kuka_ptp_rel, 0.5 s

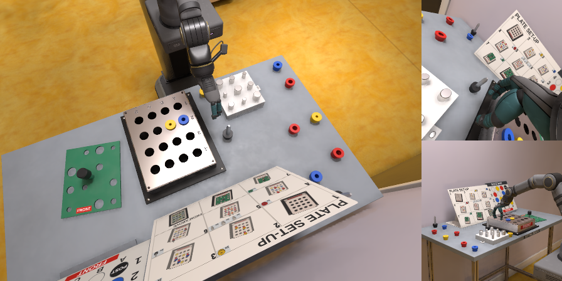R joints 6 27 -1 87 3 29 -4, 610 -53 92, 0 0 -100, 100 -10 0, 46, tips 13 10 105, 18 68 105, 4 69 106. Torso joints 493. Base. Camera 926 -187 660, -35 13 -93, 39 92 -1

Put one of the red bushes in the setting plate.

PTP_REL {A1 -9.93, A2 0.22, A3 2.80, A4 1.03, A5 -3.65, A6 -1.20, A7 2.76}
